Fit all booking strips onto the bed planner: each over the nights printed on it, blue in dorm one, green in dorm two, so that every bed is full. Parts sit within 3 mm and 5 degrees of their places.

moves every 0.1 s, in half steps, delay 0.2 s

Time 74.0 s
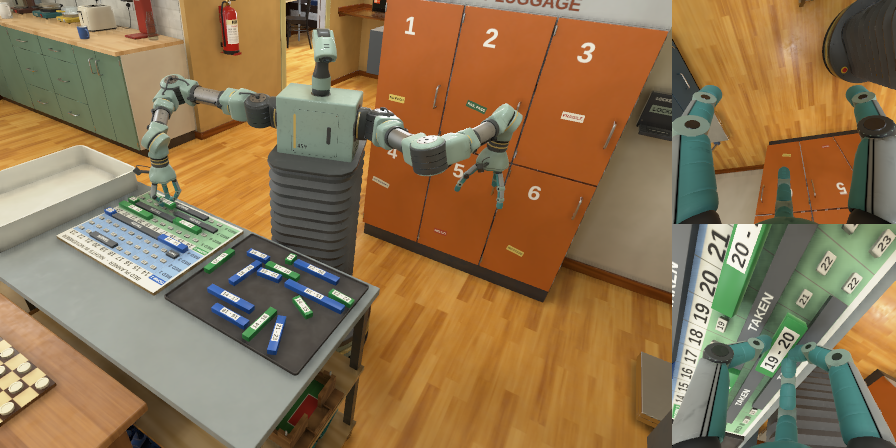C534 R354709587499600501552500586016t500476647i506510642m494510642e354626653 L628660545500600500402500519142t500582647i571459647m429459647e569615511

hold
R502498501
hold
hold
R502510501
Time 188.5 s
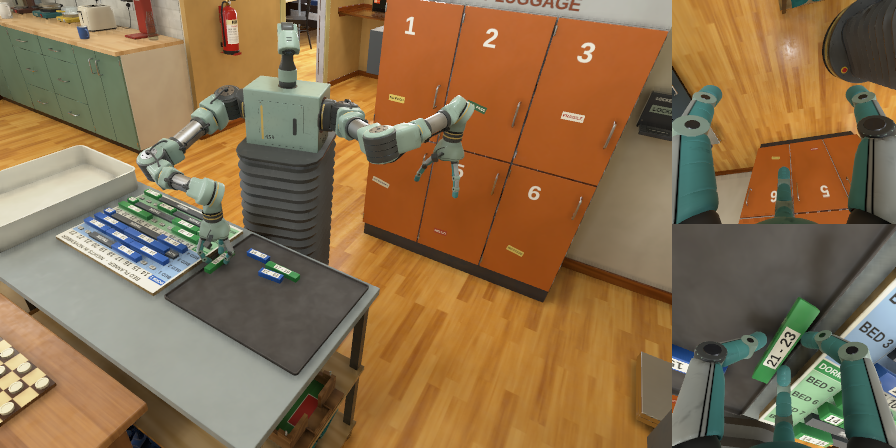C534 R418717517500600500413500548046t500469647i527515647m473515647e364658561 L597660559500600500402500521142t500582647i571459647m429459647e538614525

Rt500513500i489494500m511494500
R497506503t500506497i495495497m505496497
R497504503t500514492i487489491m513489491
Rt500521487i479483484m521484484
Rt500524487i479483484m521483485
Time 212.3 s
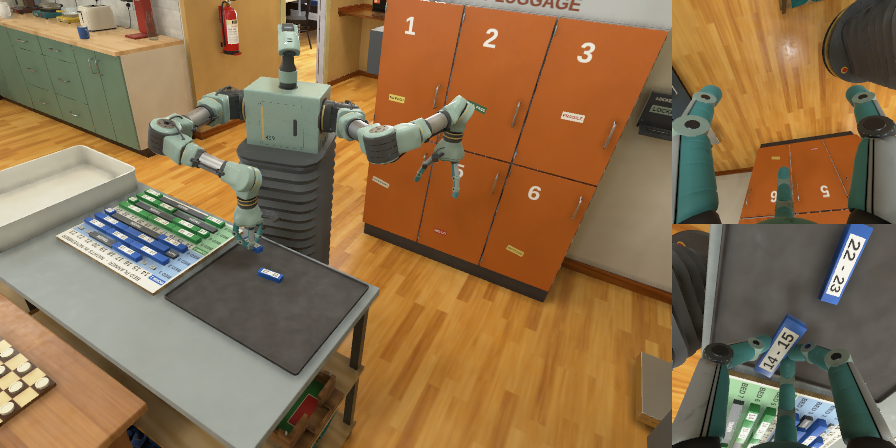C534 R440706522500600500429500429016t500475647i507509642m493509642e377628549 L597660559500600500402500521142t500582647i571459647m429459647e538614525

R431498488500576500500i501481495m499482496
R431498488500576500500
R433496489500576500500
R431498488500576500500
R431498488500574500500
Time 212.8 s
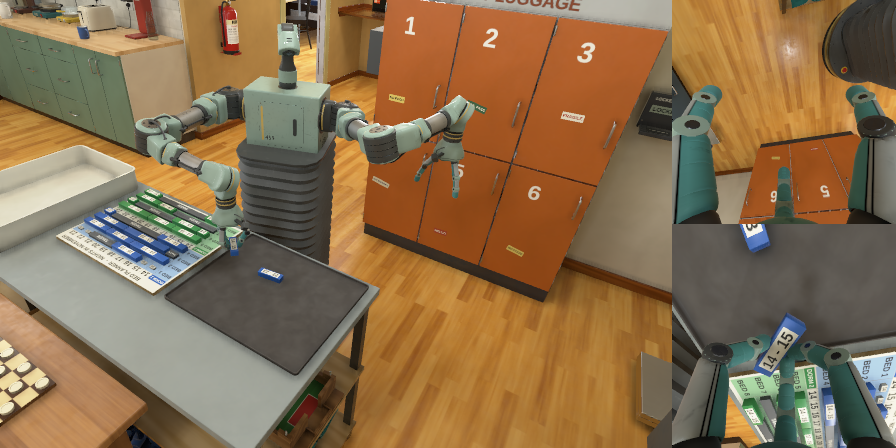C534 R424705519500600500402500482016t500475647i507509643m492509643e365631554 L597660559500600500402500521142t500582647i571459647m429459647e538614525

R431498488500576500500
R431498488500576500500t500527486i501482495m498483495
R431498488500576500500
R433498489500574500500
R433498489499574502500
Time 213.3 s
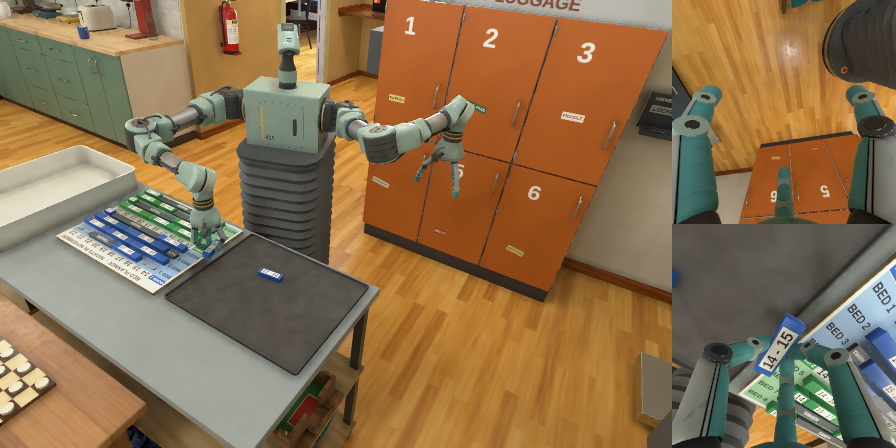C534 R408705516500600500409500542016t500475647i507509643m492509643e355633560 L597660559500600500402500521142t500582647i571459647m429459647e538615525

R432496487499576502500
R431496488500576500500
R431498488500576500500
R433498489500574500500
R433498489500576500500
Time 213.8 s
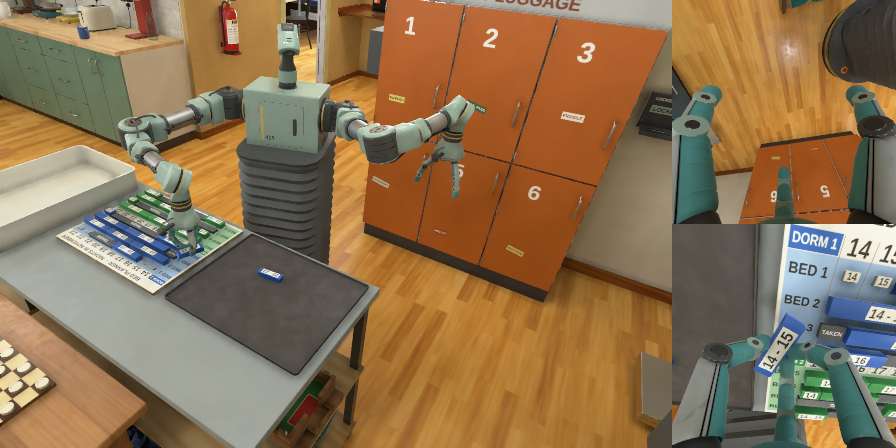C534 R393705512500600500450500587016t500475647i507509643m492509642e348636566 L597660559500600500402500521142t500582647i571459647m429459647e538615525

R431496488500576500500
R432498487499576502500
R431500488499574502500e490518512
R434502488499574502500
R438506489500568500500
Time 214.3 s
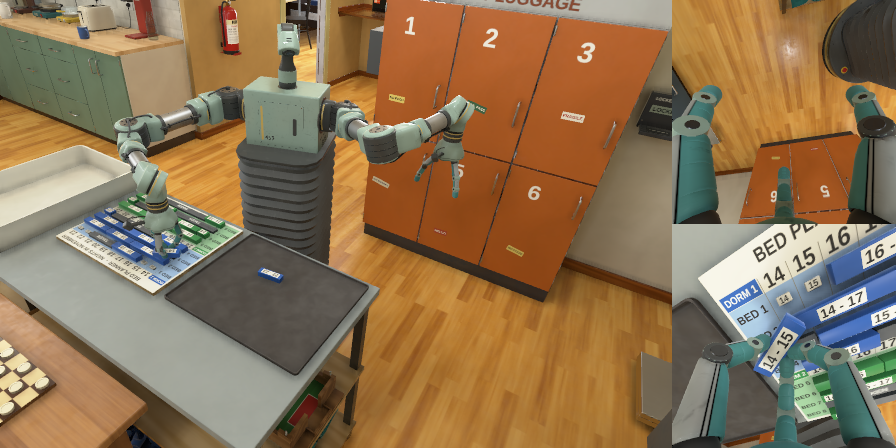C534 R377705509500600500508500600016t500475647i507509643m492509642e344638571 L597660559500600500402500521142t500582647i571459647m429459647e538615525

R447510491500560500500
R460514495500544500500
R474518499499530502500
R487512500
hold
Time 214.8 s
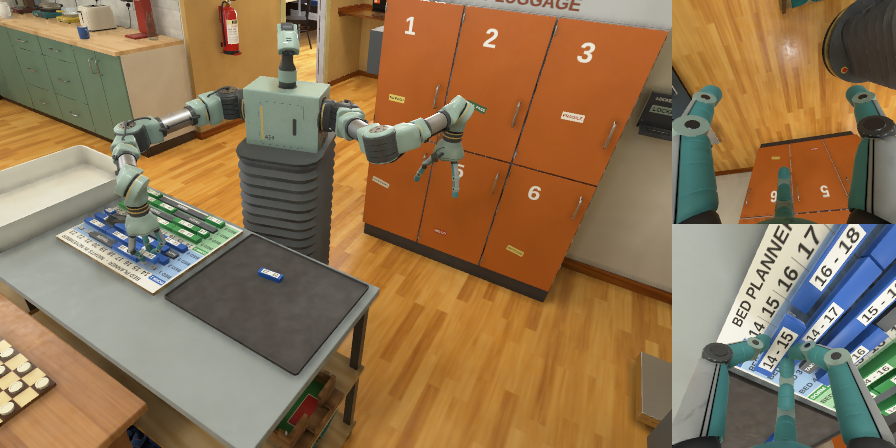C534 R366709507500600500550500587016t500475647i507509643m492509642e342642573 L597660559500600500402500521142t500582647i571459647m429459647e538615525

hold
R500498503500500500500
Rt500528485i502482496m497483496
R502500504
R503508505
R503516508498498499500
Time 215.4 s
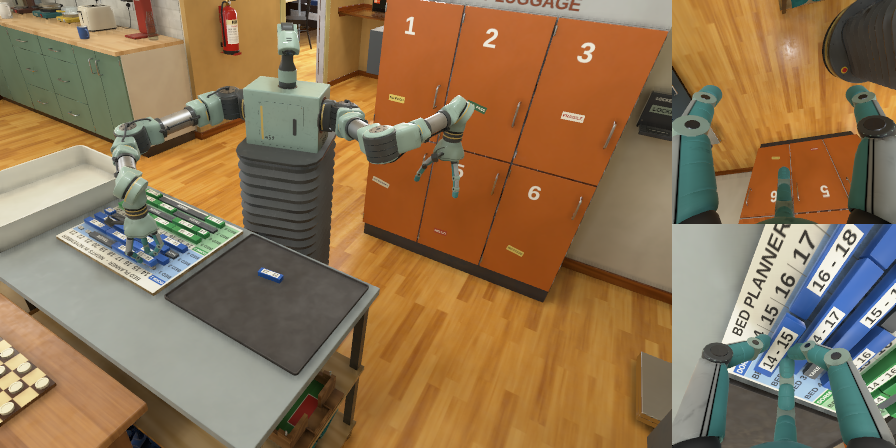C534 R365709507499600500552500585016t500475647i508509643m492509642e342642573 L597660559500600500402500521142t500582647i571459647m429459647e538615525

R502518507
R499514504
R497508503
R500506503t500521490i499489496m500490497
R499504502t500507497i500496499m500496499
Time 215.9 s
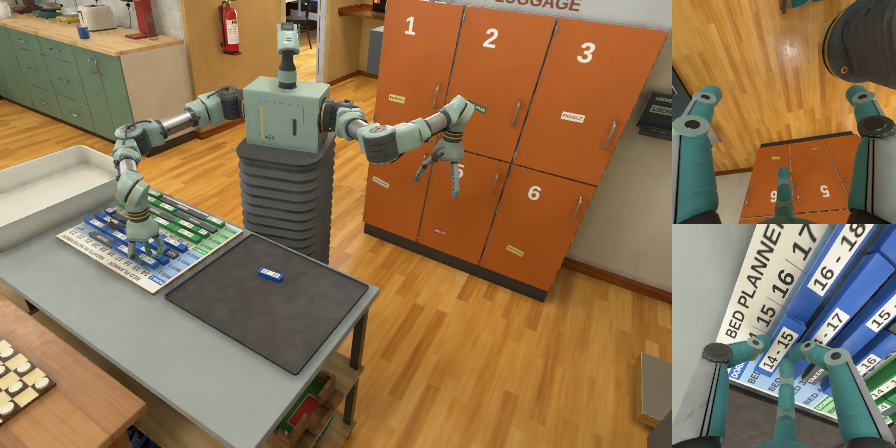C534 R366713507500600499551501586016t500475647i508509643m492509643e342645574 L597660559500600500402500521142t500582647i571459647m429459647e538615525

R498502499t500499500i501500500m499500500
Rt500498500i503501500m498501500
Rt500497500i504502501m496502501
R499498502t500497500i505502501m495502501
Rt500497500
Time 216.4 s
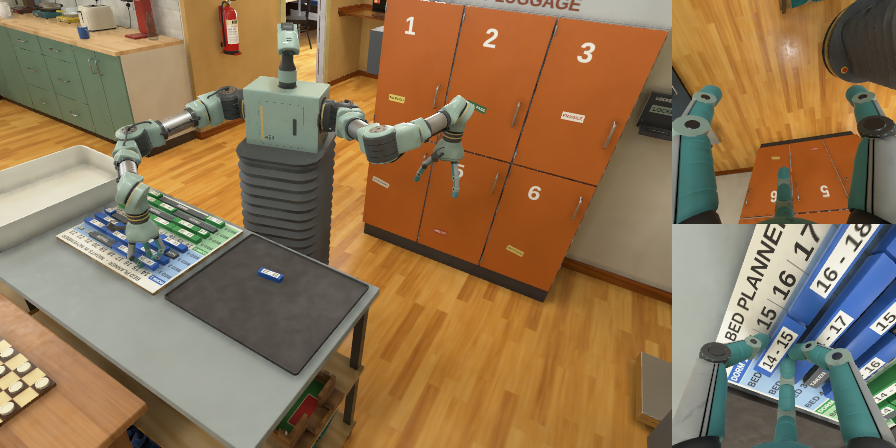C534 R365714507500600499551501586021t500472647i509511643m491510642e342645574 L597660559500600500402500521142t500582647i571459647m429459647e538615525

Rt500499499i504501500m496501500
Rt500502499m498501500
Rt500503500
R500494503
R500488503
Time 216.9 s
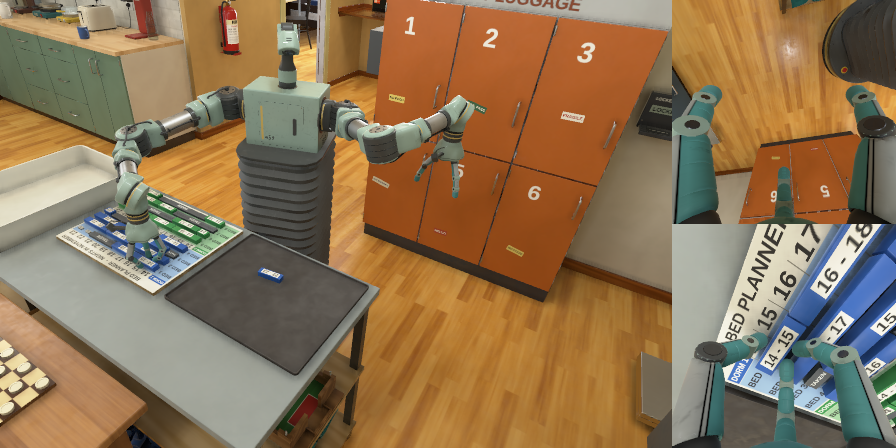C534 R365714507500600499551501586028t500471646i514512643m486512643e342645574 L597660559500600500402500521142t500582647i571459647m429459647e538615525

R500476503
R502468501t500497500i506503501m494502501
R511468502i509503502m491503502
R530472502500498500500i510503503m490503503
R562480501i508502502m492502502
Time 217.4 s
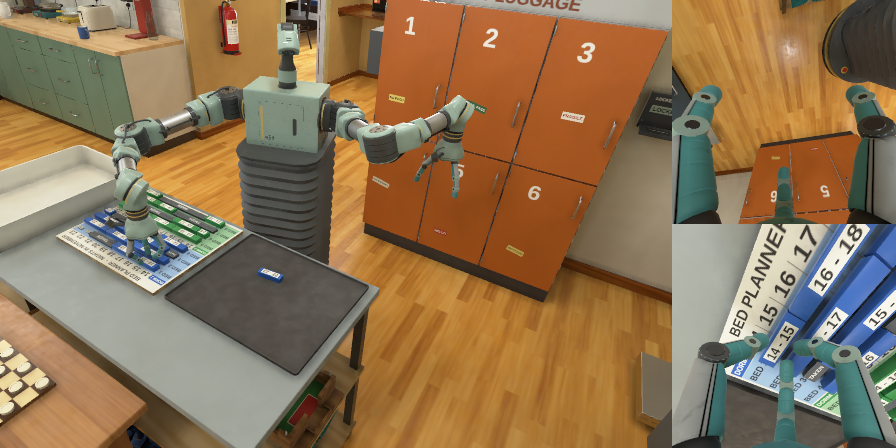C534 R366709507500600499551501586034t500470647i518514644m482514644e342642573 L597660559500600500402500521142t500582647i571459647m429459647e538615525

R593484499502496501500
R620490498503496500500m497500501
R637494497501494498500
R646496499
R649496499500494500500
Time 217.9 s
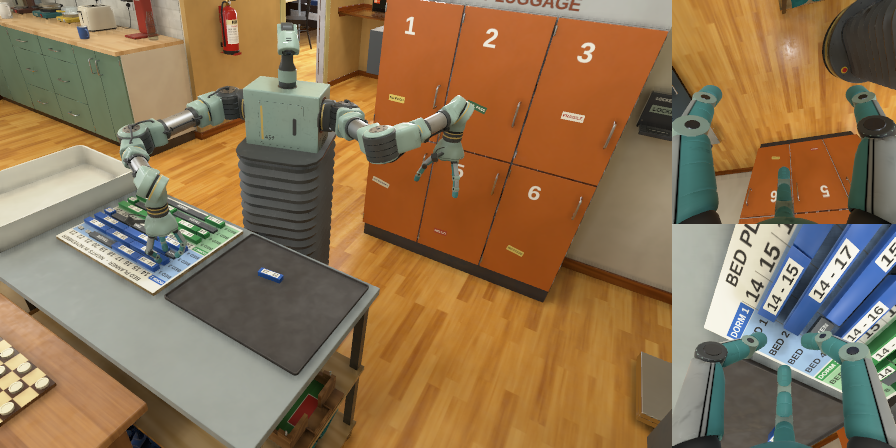C534 R388707506500600500549500587045t500469647i526516646m474515646e350642565 L597660559500600500402500521142t500582647i571459647m429459647e538615525

R649496499
R647498497500494500500
R647498497
R646498499498494499500e613516455
R646500499
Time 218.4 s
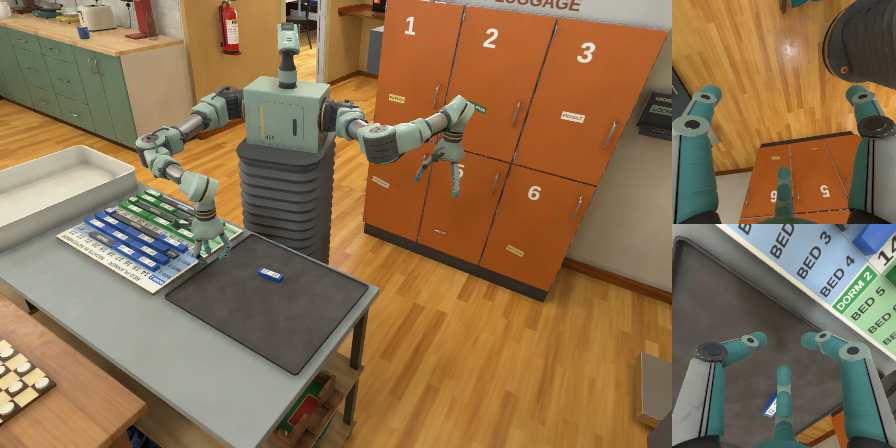C534 R422707505499600501545500589045t500469647i526516646m474515647e371643552 L597660559500600500402500521142t500582647i571459647m429459647e538615525

R643504499498494499500
R633510498
R616518500500496500500
R585526499
R554530502
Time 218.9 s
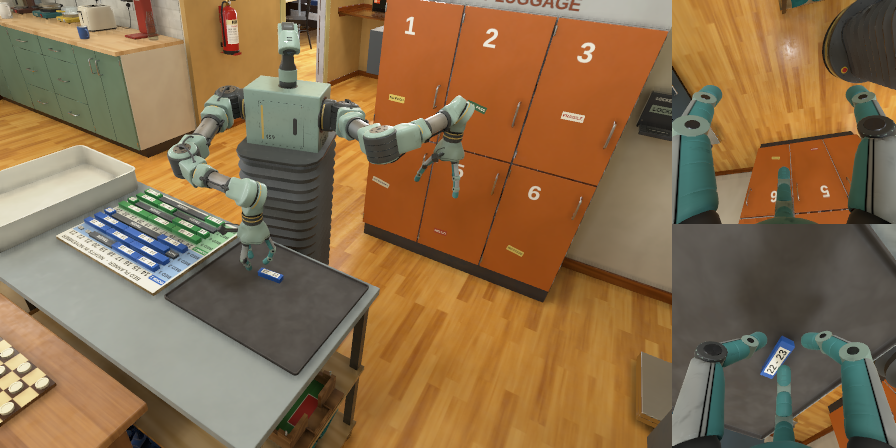C534 R455709504499600501542500591045t500469647i526516646m474515647e398646545 L597660559500600500402500521142t500582647i571459647m429459647e538614525

R524520502498498499500
R509508502
R499500502
hold
hold
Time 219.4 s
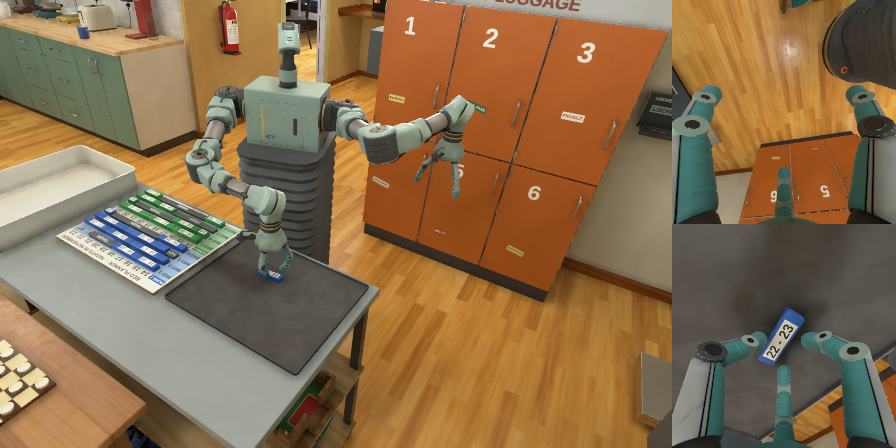C534 R462713503500600500541500591045t500469647i526516646m474515647e405649545 L597660559500600500402500521142t500582647i571459647m429459647e538614525

R497510503
R496522505500502500500t500505500i498498501m504498500
R496528505t500513500i491494501m511494500
R497520503t500513500i490494500
R497512503t500513500i489493500m511494500
Rt500506497i495495497m504496497
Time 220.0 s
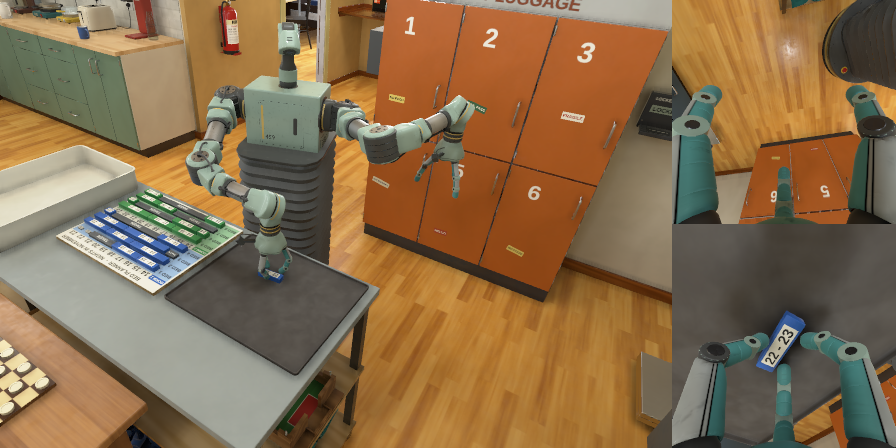C534 R462717504500600500541500591034t500476647i522514647m479513647e406651546 L597660559500600500402500521142t500582647i571459647m429459647e538614525

Rt500514492i487489491m513489491
Rt500522487i479484484m521483484
Rt500524487i479483485m521482485
R499498502t500525487i488484491m513483490
R497492503t500523488i489486491m511485490
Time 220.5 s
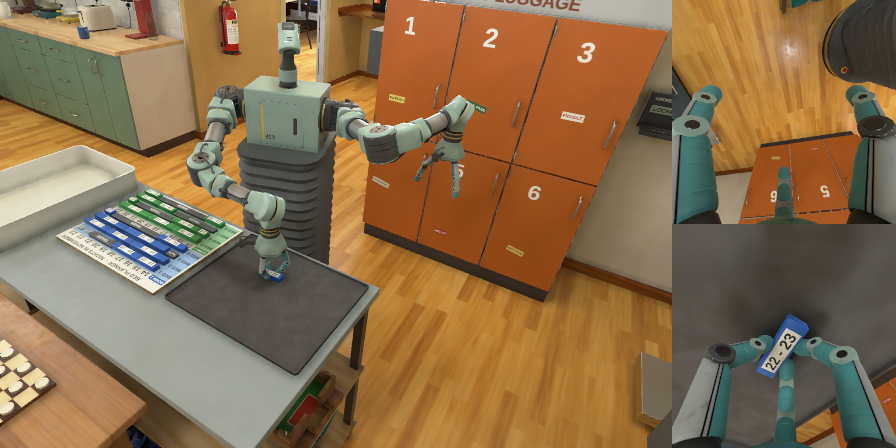C534 R462718503500600500541500591018t500478647i508512642m492512642e406652546 L597660559500600500402500521142t500582647i571459647m429459647e538614525

R497482503
R497468503
R497456503
R486450507
R470448511
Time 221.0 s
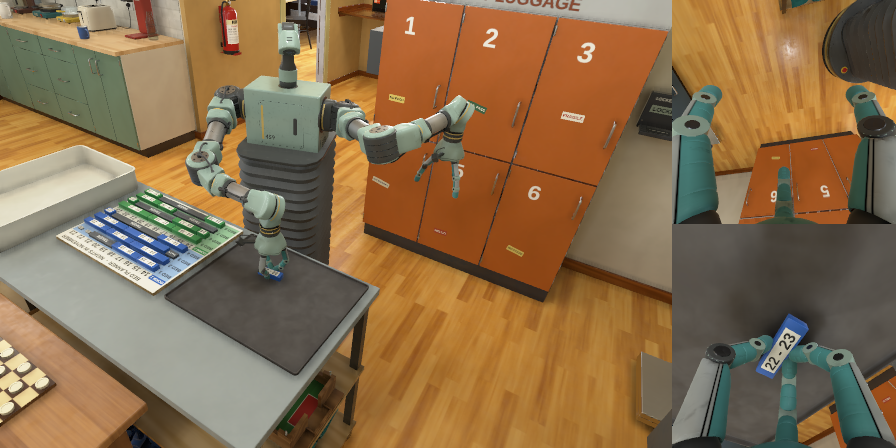C534 R462715503500600500541500591016t500477647i506512641m494511642e405649545 L597660559500600500402500521142t500582647i571459647m429459647e538614525

R436454519
R406464527498502499500e403492512
R375480535
R360490540500504500500
R350496543
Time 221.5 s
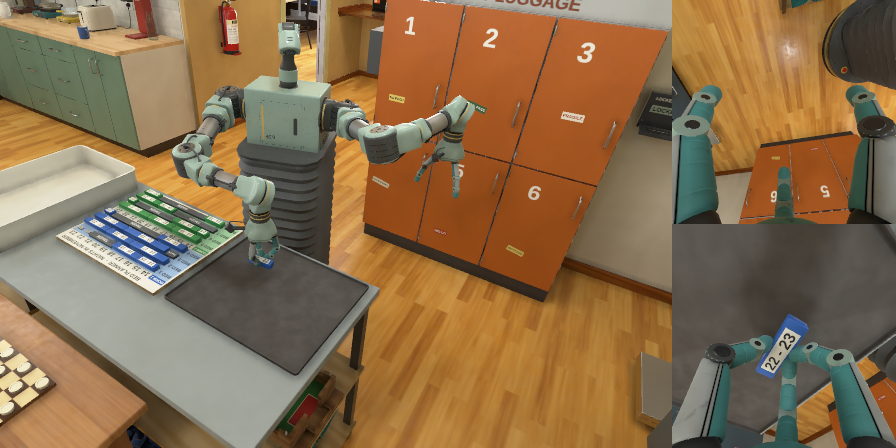C534 R449706507500600500542500591016t500477647i506512641m494511642e387645547 L597660559500600500402500521142t500582647i571459647m429459647e538614525

R349498544
R350498543501502498500
R352498544501504498500
R350498543
R350498543502504501500
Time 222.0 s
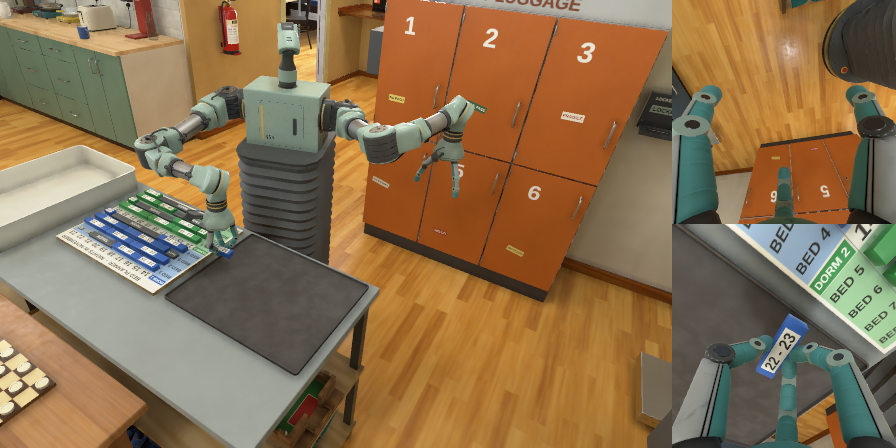C534 R415705516500600500544500590016t500478647i506512641m494511642e356644561 L597660559500600500402500521142t500582647i571459647m429459647e538614525

R350498543
R350496543
R350498543500502500500
R350498543500504500500
R350498543
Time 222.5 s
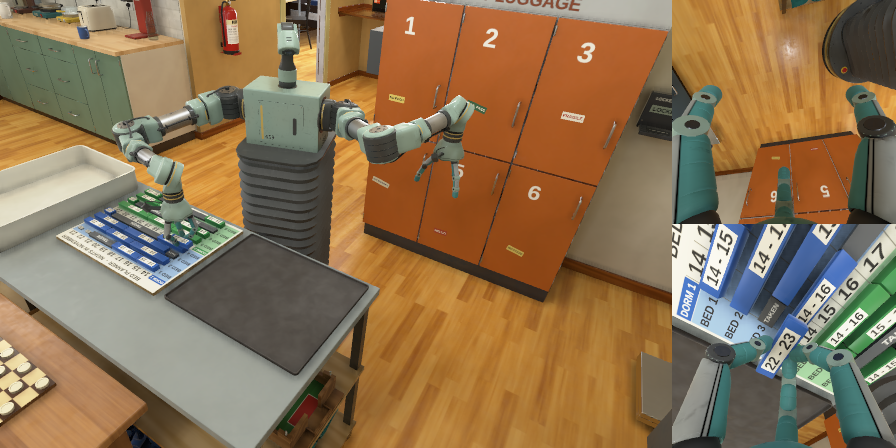C534 R380705526500600500546500589016t500478647i506512641m494511642e334641583 L597660559500600500402500521142t500582647i571459647m429459647e538614525

R350498543499504502500
R350496543499504502500
R350498543
R351498541502502501500
R351498541502504501500
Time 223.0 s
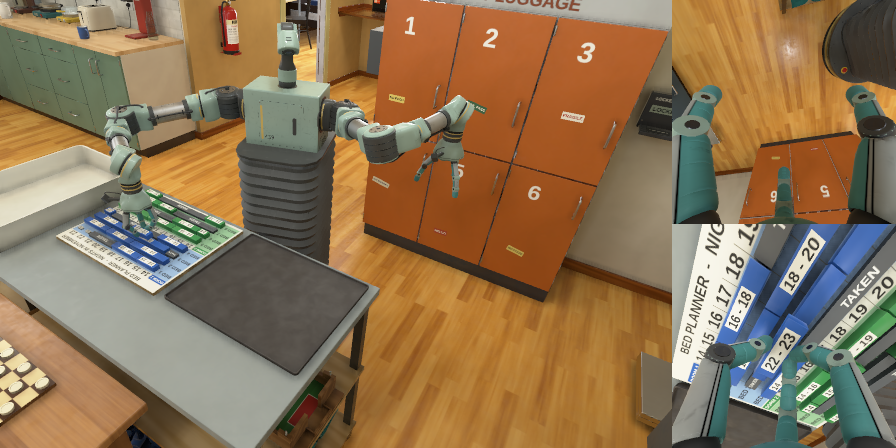C534 R345705535500600500549500587016t500478647i506512641m494511642e323637604 L597660559500600500402500521142t500582647i571459647m429459647e538615525

R353498542
R354500541499504502500
R365504540
R383510534
R414514526
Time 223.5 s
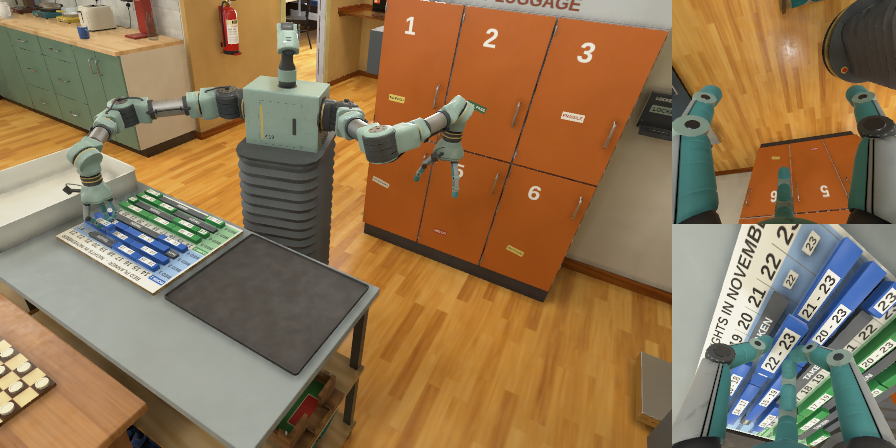C534 R311706545500600500551500586016t500478647i506511641m494511642e320636615 L597660559500600500402500521142t500582647i571459647m429459647e538615525

R446516517
R475510508
R492504503499502502500
hold
hold
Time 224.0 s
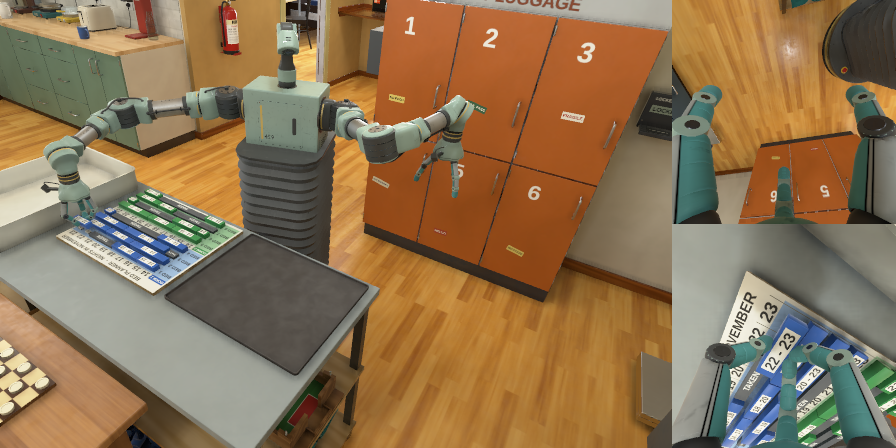C534 R295709549500600500551500586016t500478647i506512641m494511642e320637614 L597660559500600500402500521142t500582647i571459647m429459647e538615525

hold
R502496501
hold
R504496501
hold
R504496501
hold
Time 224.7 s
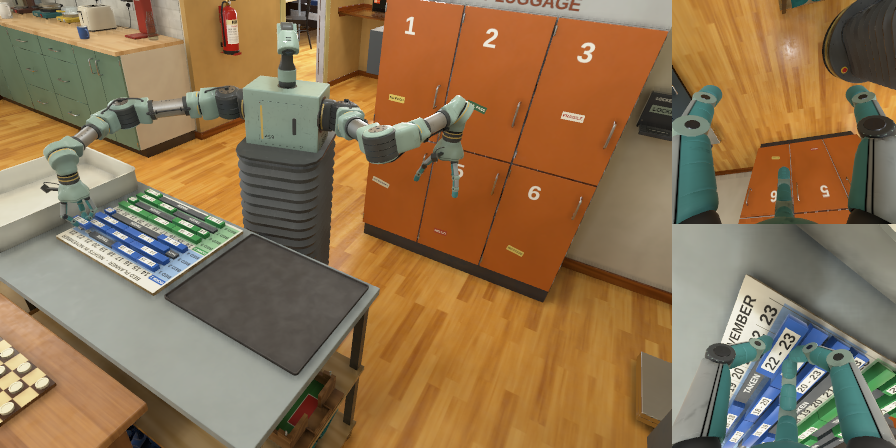C534 R295709549500600500552500586016t500478647i506512641m494511642e320637615 L597660559500600500402500521142t500582647i571459647m429459647e538615525

hold
R503508500
R501518498502498501500
R500522500
R500514500
R500508503
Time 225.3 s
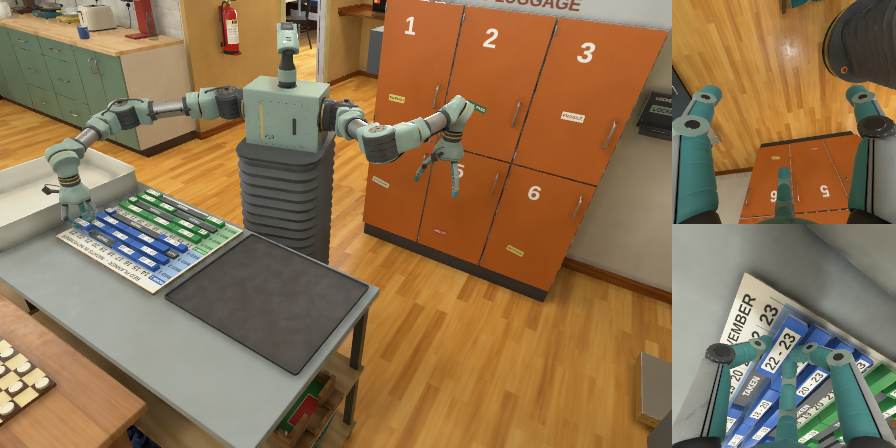C534 R295712549499600500551500586016t500478647i506512641m494511642e320638613 L597660559500600500402500521142t500582647i571459647m429459647e538615525

R502504501i489487491m512486490
Rt500517492i495490495m506490494
R501500498t500505497i507497502m494497501
Rt500496500i516502505m484502505
Rt500495500i518503505m482503505
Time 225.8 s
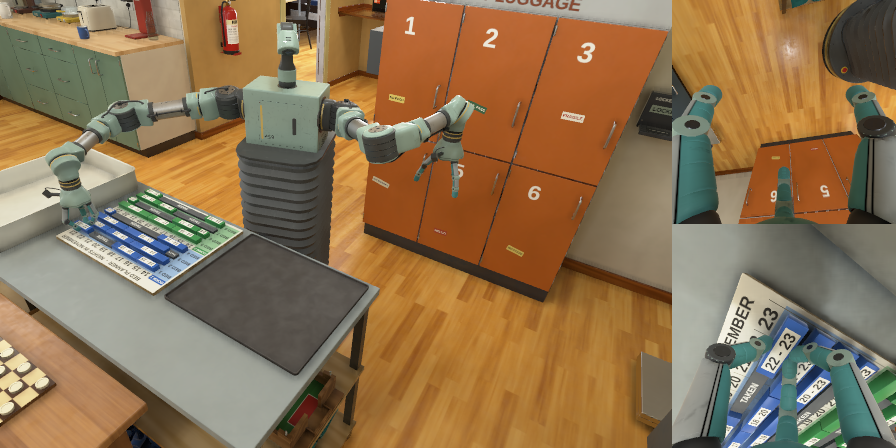C534 R295714549499600500551500586018t500477647i507512642m493512642e320639613 L597660559500600500402500521142t500582647i571459647m429459647e538615525

Rt500496500i517505505m483505505
Ri511502502m487502502
Ri503500501m495500501
R502496504i500499500m498500500
R502492504t500501500i498499500
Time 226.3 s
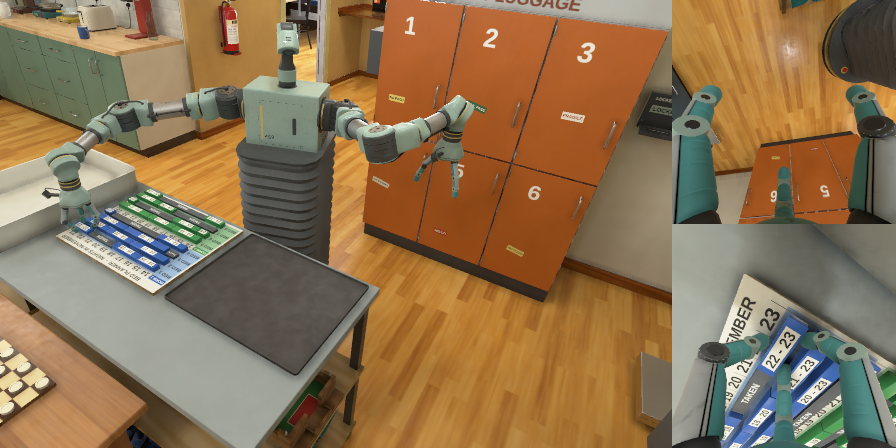C534 R295714548499600500551500586043t500472647i527515647m473514647e321639613 L597660559500600500402500521142t500582647i571459647m429459647e538615525

R503486503m501500500
R502476501i498499500m502500500
R503466503t500495500i503502500m499502500
R505450510t500488500i509506500m493505500
R511438518
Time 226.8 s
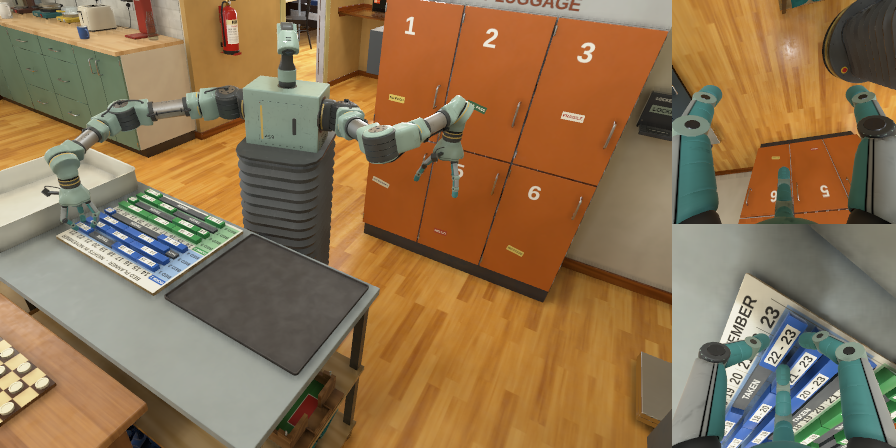C534 R295711549499600500551500586042t500472647i525514647m474514647e320638613 L597660559500600500402500521142t500582647i571459647m429459647e538615525

R519442533
R529452549m497502499
R537450564
R544436572500500497500
R545422576
